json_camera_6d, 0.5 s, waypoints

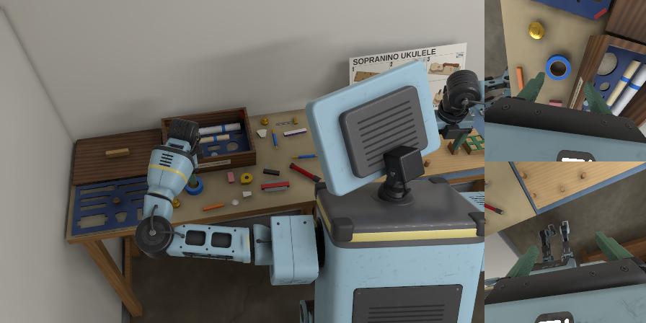R 532 -43 1175, 3 62 79, 100 -4 0, 110. L -164 28 1382, 1 54 84, -16 -83 53, 76. Base. Camera 1183, -3 -62 -79
{"right": {"position": [0.532, -0.043, 1.175], "rotation": [-0.030, -0.786, 0.618, 0.999, -0.039, -0.002], "gripper": 0.110}, "left": {"position": [-0.164, 0.028, 1.382], "rotation": [-0.987, 0.143, -0.078, -0.162, -0.829, 0.535], "gripper": 0.076}, "base": [0.000, 0.000, 0.000]}

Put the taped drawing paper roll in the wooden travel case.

{"right": {"position": [0.528, -0.044, 1.175], "rotation": [-0.030, -0.785, 0.619, 0.999, -0.041, -0.005], "gripper": 0.110}, "left": {"position": [-0.167, 0.029, 1.385], "rotation": [-0.987, 0.145, -0.075, -0.162, -0.836, 0.524], "gripper": 0.086}, "base": [0.000, 0.000, 0.001]}
